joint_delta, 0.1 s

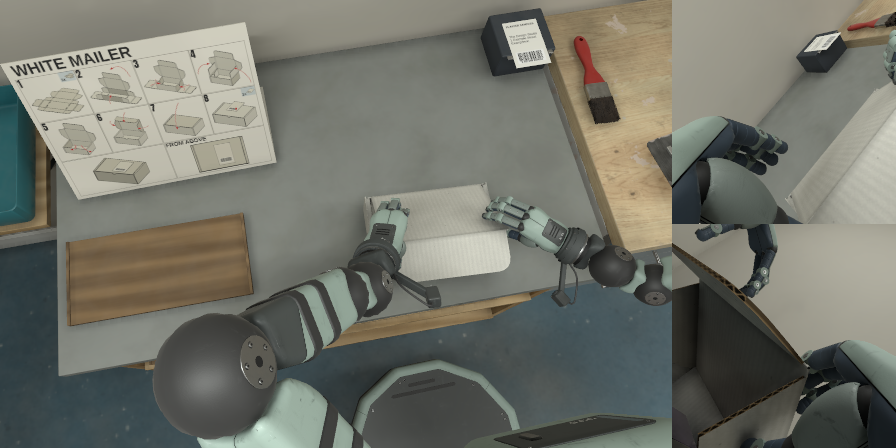R joints 80 50 34 116 -60 5 -122, 452 -83 130, 54 56 -62, 39 49 78, 41, tips 13 12 104, 18 66 105, 3 66 105, -11 66 102. L joints 143 27 17 137 1 27 -28, 438 104 205, 7 -25 -97, -93 32 -15, 76, tips 12 5 105, 18 -84 106, 3 -83 105, -10 -83 102. Torso joints 831. Base. Camera 226 249 1006, 30 -6 -95, -20 -98 -1

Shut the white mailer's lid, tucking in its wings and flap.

R569552474512561455514476t502521496i499488499m500495499r500495500 L514378562474593449725501t500500500i500500500m500499500r500498500 T498 B500500500
